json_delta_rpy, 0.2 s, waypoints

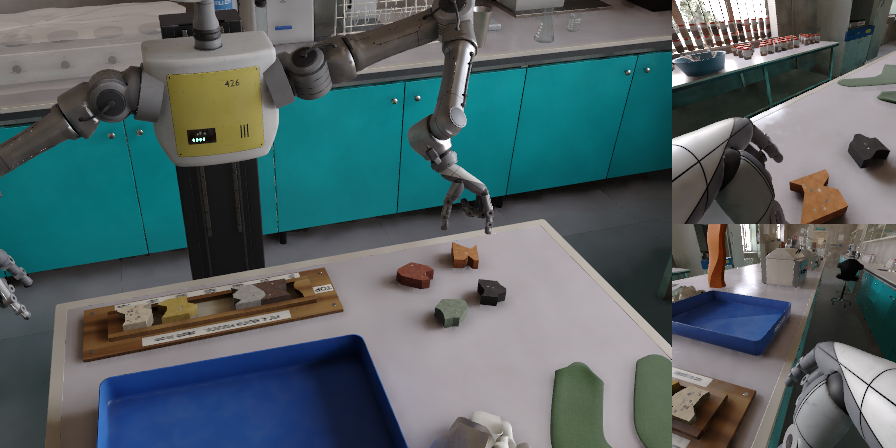R 532 -432 972, -4 50 -86, 100 0 -5, 56, tips 11 2 134, 16 100 136, 7 47 80, -11 44 71. L 472 515 918, 42 -20 -88, -35 -94 5, 56, tips 11 -2 134, 16 -101 136, 7 -47 80, -11 -43 72. Base. Camera 1639 -133 1799, -80 23 -56, 27 96 0

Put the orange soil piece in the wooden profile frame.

{"right": {"position": {"x": -0.4, "y": 0.0, "z": 0.2}, "rotation": {"roll": 0.1, "pitch": 0.0, "yaw": 0.0}, "thumb": {"thumb_x": 0.5, "thumb_y": 0.0, "thumb_z": 0.0}, "index": {"index_x": 0.0, "index_y": -0.3, "index_z": -0.1}, "middle": {"middle_x": 0.0, "middle_y": 0.0, "middle_z": -0.8}, "ring": {"ring_x": 0.0, "ring_y": 0.0, "ring_z": 0.1}}, "left": {"position": {"x": 12.6, "y": -5.6, "z": -5.5}, "grip": 0.51, "thumb": {"thumb_x": 0.0, "thumb_y": -4.0, "thumb_z": 0.0}, "index": {"index_x": 0.0, "index_y": 2.0, "index_z": 0.0}, "middle": {"middle_x": 0.0, "middle_y": 0.0, "middle_z": -0.4}, "ring": {"ring_x": 0.0, "ring_y": 0.0, "ring_z": 0.1}}, "base": {"forward": 0.1, "left": -0.1, "turn_left": 0.0}}
